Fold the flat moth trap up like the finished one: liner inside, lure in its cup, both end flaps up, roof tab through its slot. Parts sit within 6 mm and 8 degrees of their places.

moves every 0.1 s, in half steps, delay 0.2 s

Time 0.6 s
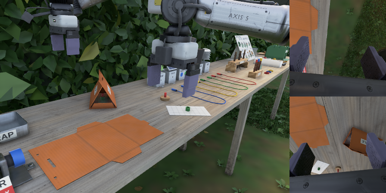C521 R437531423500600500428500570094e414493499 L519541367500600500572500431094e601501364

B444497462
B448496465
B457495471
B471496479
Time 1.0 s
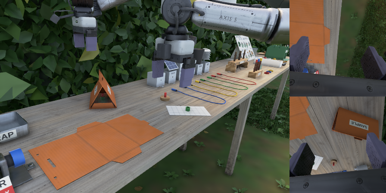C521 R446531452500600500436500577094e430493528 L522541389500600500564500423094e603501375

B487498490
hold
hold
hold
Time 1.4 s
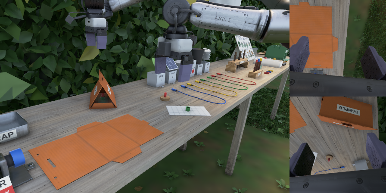C521 R451531467500600500440500580094e441493547 L524542399500600500560500420094e603501383

hold
hold
hold
R511516488500500500460 L510512518500514500460
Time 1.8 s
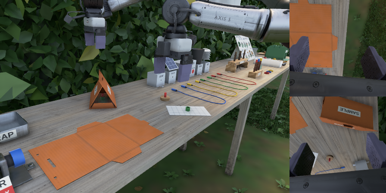C521 R451531466500600500440500580094e441493546 L523541398500600500560500420094e603501382

R524534477500500500460 L520526540500530500460
R539550465500500500460 L532536556500542500460
R542558458 L535542564500548500500
R545564453500500500460 L537546570500552500500
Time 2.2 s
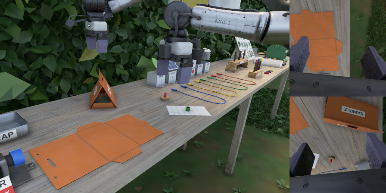C521 R454536462500600500440500580094e442495544 L526545404500600500548500412094e605502383

R547566452500500500461 L538546573500554500500
R547564452 L538546573500554500500
R546566450 L538548573502554499460
R547566452 L538546572502554499467
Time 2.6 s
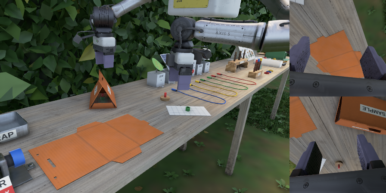C521 R464550452500600501440499580060e448502534 L534555419500600499511499401087e609505385

R549566451 L538546572500554500500
R549564451e544522449 L540546573500554500500
R547564452 L540546573500554500500
R543562453 L538546572502554499500
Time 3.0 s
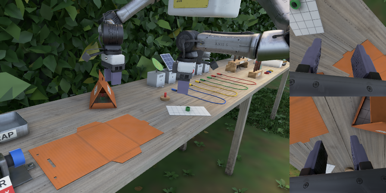C521 R474564442500600501440499580044e458509523 L542565434500600500471500404051e610510389

R544560455 L537546570502552499500
R539554461 L532540563500548500500
R531544468 L527534554500540500500
R523534475 L521526541500532500500
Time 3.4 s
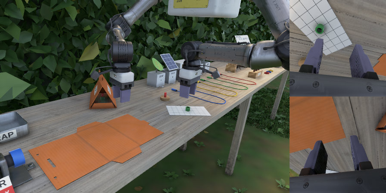C521 R483577432500600501440499580044e469514511 L551575450500600500436500423050e610516394

R519524481 L517520530500524500500
R511514488 L510512518500512500500
L503504508500504500500
hold
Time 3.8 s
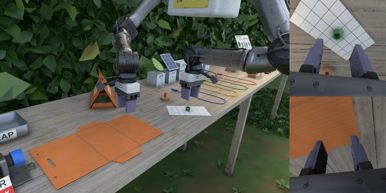C521 R488584427500600500440500580044e477516505 L555580457500600500421500438050e609520397

hold
L501500497
hold
R500510500 L499512498500500500484e495498498
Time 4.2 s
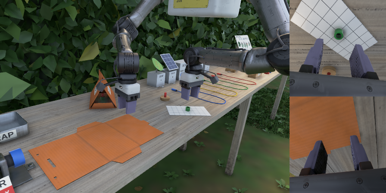C521 R488584427500600500440500580044e478516504 L555580458500600500420500440050e608521398

R500528500 L497532499
R502540499 L497544497
R501538502 L502544499
R500530500 L502538499
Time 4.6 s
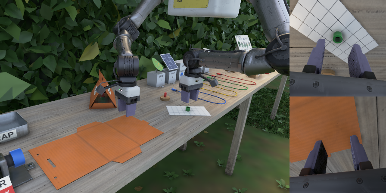C521 R488588426500600500440500580044e479516504 L555585458500600500420500440039e608521398

R500524500 L498530501
R500518500 L498524501
R500514500 L500518500
R503510501 L502512499500500500482
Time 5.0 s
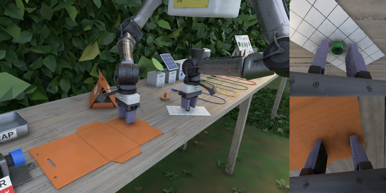C521 R488594427500600500440500580044e483518502 L555592458500600500420500440034e608523400

R505504502
R512504509 L500502500
R520504514
R524504519e489506517
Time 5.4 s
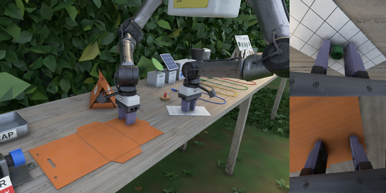C521 R488596427500600500440500580044e484518502 L555595457500600500420500440029e608524400

R524504521500500500500
R526504521 L501500502500500500495
R526504519
R522504516
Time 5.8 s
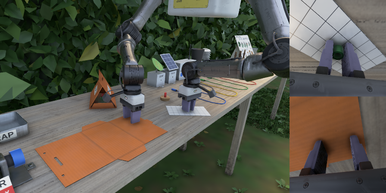C521 R493596430500600500440500580044e482520505 L554595457500600500420500440019e608524400

R515504512
R509504507
hold
R503504503
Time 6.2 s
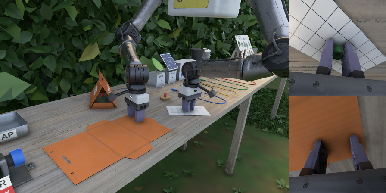C521 R497596433500600500440500580044e482522508 L554595458500600500420500440019e608524401

hold
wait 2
R504480505
R508456512
R518448534 L500500500
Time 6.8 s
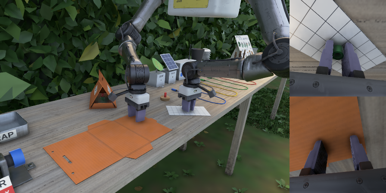C521 R497596433500600500440500580044e482522508 L554595458500600500420500440019e608524401

R533456558
R547470579e470512559
R553478585e476514559
R553482585e482518559
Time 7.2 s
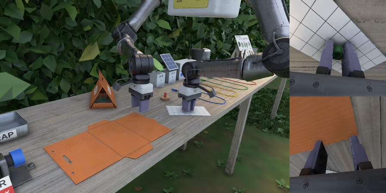C521 R502586440500600500440500580044e476523516 L554595457500600500420500440019e608524400

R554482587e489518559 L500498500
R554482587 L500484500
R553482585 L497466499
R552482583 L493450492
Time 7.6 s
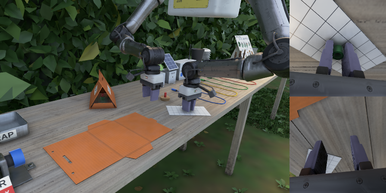C521 R513582458500600500440500580044e472526528 L555594458500600500420500440019e608524400

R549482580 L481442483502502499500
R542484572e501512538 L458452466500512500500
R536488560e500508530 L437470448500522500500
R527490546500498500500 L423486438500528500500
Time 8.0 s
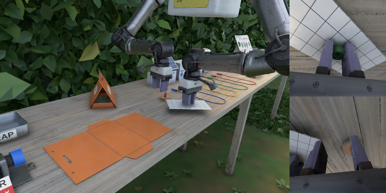C521 R524578476500600500440500580044e472530540 L553585456500600500420500440020e607521397

R521492535 L418496433500528500500
R514496521 L418502433500528500500
L418500433500526500500
L419500431500526500500
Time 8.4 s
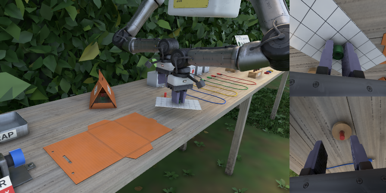C521 R530575487500600499439500579044e473531545 L538581444500600500410500456019e598515392

L419500431500528500500
L418500433501528502500e444474490
L418498435499526503500
L419498433498526501500
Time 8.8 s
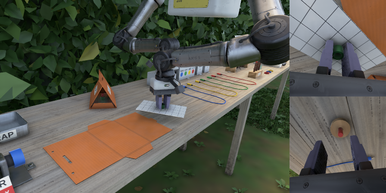C521 R531575488500600500439500579044e473532545 L520581429501600501403501475019e587510389

L419500433500528500500
L420500435500528500500
L423500436498526501500
L432500443498524501500
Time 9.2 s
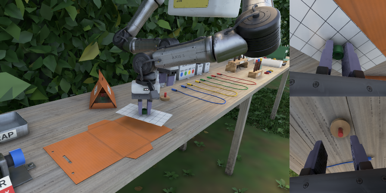C521 R531575488500600500439500579044e473532545 L503581415501600501400501495019e574506388

L441504453500524500500
L459512468500518500500
L474518479499512503500
L490514491
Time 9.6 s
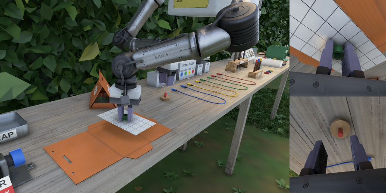C521 R531575488500600500439500579044e473532545 L488581402501600500401501514019e562504391

L499506496
hold
hold
R503522508500500500482 L496516495
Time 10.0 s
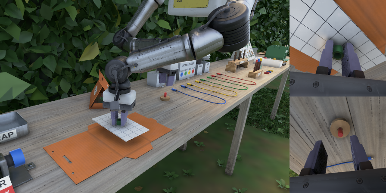C521 R531575488500600500439500579044e473532545 L484584400500600500402500519019e559504394

R505542515 L494530489500498500500
R505550515 L494534494
R503546508 L496530495
R500538500 L499526496
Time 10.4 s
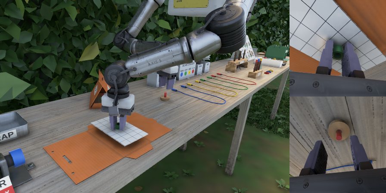C521 R531579489500600500439500579044e474533547 L483587398500600500402500518019e557506395

R499528498 L499520498
R500522500 L498514501
R500516500e499500498 L500510500
R500510500 L500506500
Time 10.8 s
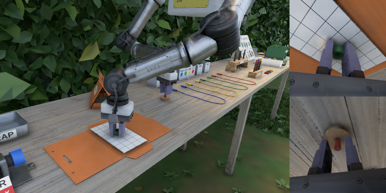C521 R532588490500600500439500579026e476534549 L483593398500600500402500518019e555508399

hold
L500500500
R501500502502502499483 L500500500500500500517
hold
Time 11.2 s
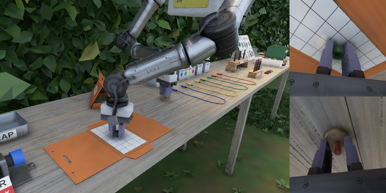C521 R532590490500600500439500579026e476534549 L483594398500600500402500518019e555509399

R500500500500500500500
hold
hold
hold
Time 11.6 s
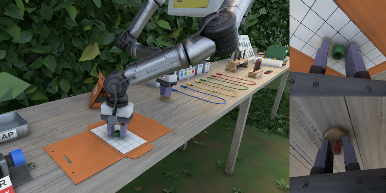C521 R532590490500600500440500580016e476534549 L483594398500600500402500518036e555509399

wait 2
R500490500 L503482501500500500540
R500480500 L504464501500500500540
R501472497 L522452501500504500540
R498466494 L544454506500510500540e551472453
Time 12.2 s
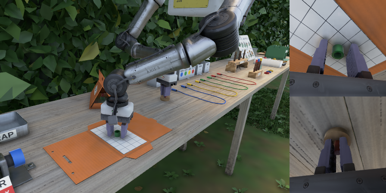C521 R532589490500600500440500580011e476534549 L483593398500600500402500518036e556508399

R498460482 L572472513500518500540e572476452
R494458464 L591490517503522501540e580484457
R488474441 L600498518503524501536
R483494421 L599498516501524502500
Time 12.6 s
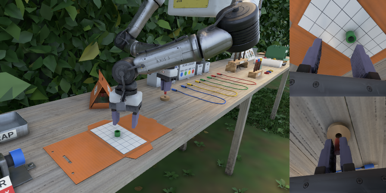C521 R531582489500600500440500580011e475533547 L492584399499600499403499525058e566504390

R482504413e507488436 L599500516503524501500
R482508413e509486435 L597500517503524501500
R480508412e512486438 L597500517503524501500
R481508414e515488440 L598500519501524502500
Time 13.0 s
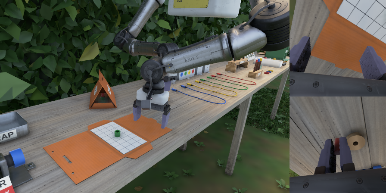C521 R528579473500600500440500580011e475531536 L513583403498600501409498542094e584500383

R483508415e518486441 L597498517501524502500
R485508421e521486444 L593498516502522499500
R485506431e519486451 L579498515502518499500
R487506443e516488461 L566500513503516501500
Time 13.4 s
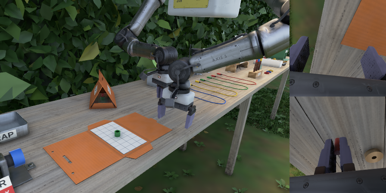C521 R524581455500600501440500580011e479528522 L534583407497600502418496558094e601496380

R489504455e514488468 L553500511503514501500
R492504465 L541500507500510500500
R495502480 L522500503
L507500502500502500500
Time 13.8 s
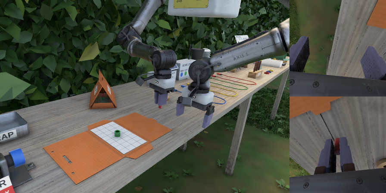C521 R521583442500600500440500580011e483526513 L549583410496600504426495567094e613492379

hold
hold
hold
hold
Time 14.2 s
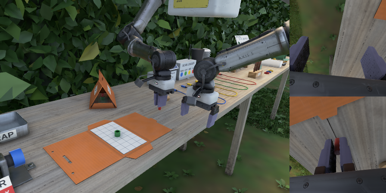C521 R521583439500600500440500580011e484525511 L552583410496600503428495569094e615491379

L499502498
hold
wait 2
B504501500
B513502500
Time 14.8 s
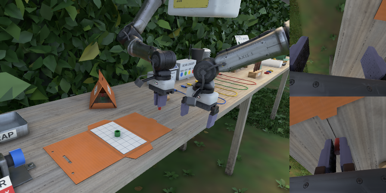C521 R521583439500600500440500580011e484525511 L552583410496600503428495569094e615491379

B526504500
B539507500
B550510500
B557511500
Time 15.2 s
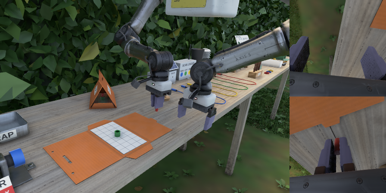C521 R516583435500600500440500580011e480525507 L547583405496600504428495569094e611491375

B561510500
B562510500
B558511500
B551510500
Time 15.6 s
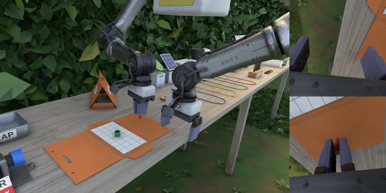C521 R501583418500600500440500580011e464525490 L532583388496600503428495569094e595491358

B542507500
R502502506 B531505500
B517503500
hold
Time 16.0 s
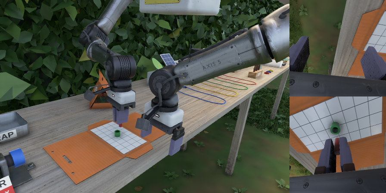C521 R484583400500600500440500580011e448525473 L514583370496600503428495569094e579491341

hold
hold
hold
hold
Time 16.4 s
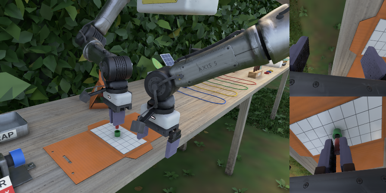C521 R483583398500600500440500580011e445525470 L513583369497600504428495569094e576491338

hold
hold
R502506499
R504512499
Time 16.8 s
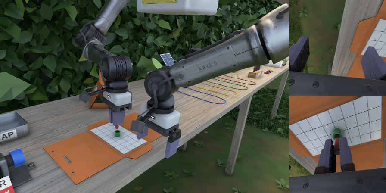C521 R483583398500600500440500580011e445525470 L513583369496600503428495569094e576491338

R504514501
R503512501
R500510500
R500510500
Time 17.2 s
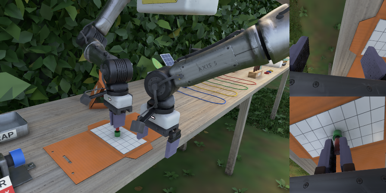C521 R483585398500600500440500580011e446525470 L513583369496600503428495569094e576491338

R500510500
R500512500
R500512500
R500510500
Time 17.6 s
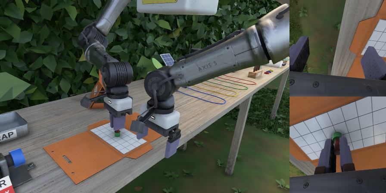C521 R483588398500600500440500580011e447526470 L513583369496600503428495569094e576491338

R500510500
R500508500
hold
hold
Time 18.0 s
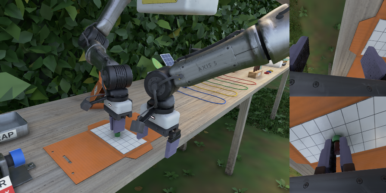C521 R483590398500600500440500580011e448527470 L513583369496600503428495569094e576491338

hold
R500500500500500500511
hold
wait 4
R500492500500500500540
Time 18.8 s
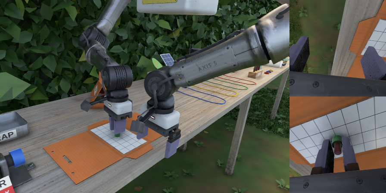C521 R483590398500600500440500580019e448527470 L513583369496600503428495569094e576491338

R500480500500500500540
R493470505500498500540 L492500507
R483466512499496498540 L479500520
R469472528497492499540 L466500535
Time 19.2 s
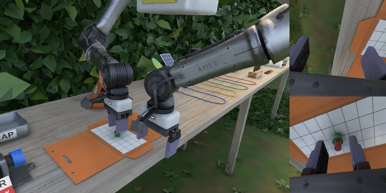C521 R483587398500600500440500580044e448526470 L513583369496600503428495569094e576491338

R456486543497486497536e447492544 L456500545
R449498549497484497500e446490551 L456500545
R452502544497486497500e453492548 L459500540
R463502534497488497500 L467500533
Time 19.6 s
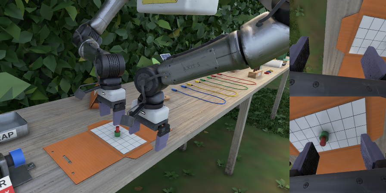C521 R476583405502600498434503575080e439525476 L506583376497600504428495569094e570495339

R471502527499492498500 L473500526
R479500520500494500500 L483500519
L492500507
hold
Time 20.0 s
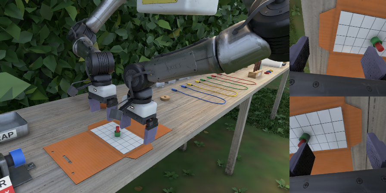C521 R468583412503600497428505569094e431524485 L499583383496600503428495569094e562500340

hold
hold
hold
L501500502
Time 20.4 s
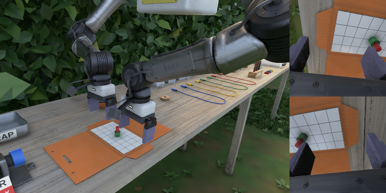C521 R468583413503600497427505569094e430523486 L498583383496600503428495569094e561501341

hold
L501500504
L501500502
hold
hold
